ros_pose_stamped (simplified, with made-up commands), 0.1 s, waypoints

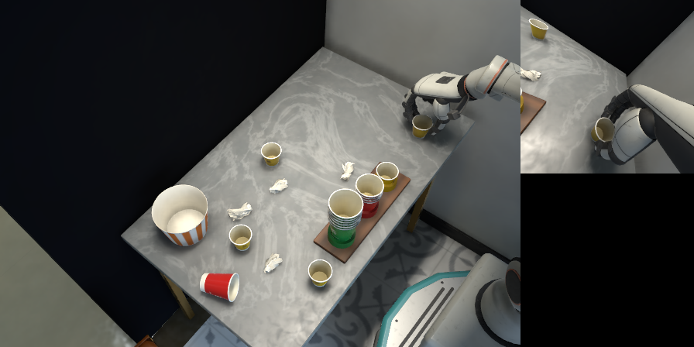R 506 -298 57, 1 0 -100, 99 -17 1, 48, tips 21 31 177, 34 100 178, 9 99 178, -14 57 93, -31 56 84. Base. Camera 178 628 1152, 42 -38 -82, -74 -67 -7
pose: {position: {x: 0.5061, y: -0.2979, z: 0.0572}, orientation: {x: 0.765, y: 0.644, z: 0.003, w: 0.002}}
gripper: {position: 0.0475}
thumb: {thumb_x: 0.0211, thumb_y: 0.0305, thumb_z: 0.1766}
index: {index_x: 0.0338, index_y: 0.0997, index_z: 0.1781}
middle: {middle_x: 0.0089, middle_y: 0.0990, middle_z: 0.1777}
ring: {ring_x: -0.0138, ring_y: 0.0570, ring_z: 0.0934}
little: {little_x: -0.0305, little_y: 0.0559, little_z: 0.0842}
base: {forward: 0.0000, left: 0.0000, turn_left: 0.000}

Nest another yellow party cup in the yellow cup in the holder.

pose: {position: {x: 0.4994, y: -0.2266, z: 0.1021}, orientation: {x: 0.733, y: 0.681, z: 0.004, w: 0.003}}
gripper: {position: 0.0432}
thumb: {thumb_x: 0.0212, thumb_y: 0.0336, thumb_z: 0.1764}
index: {index_x: 0.0335, index_y: 0.0980, index_z: 0.1781}
middle: {middle_x: 0.0088, middle_y: 0.0974, middle_z: 0.1775}
ring: {ring_x: -0.0137, ring_y: 0.0582, ring_z: 0.0892}
little: {little_x: -0.0300, little_y: 0.0560, little_z: 0.0804}
base: {forward: -0.0007, left: 0.0007, turn_left: 0.000}
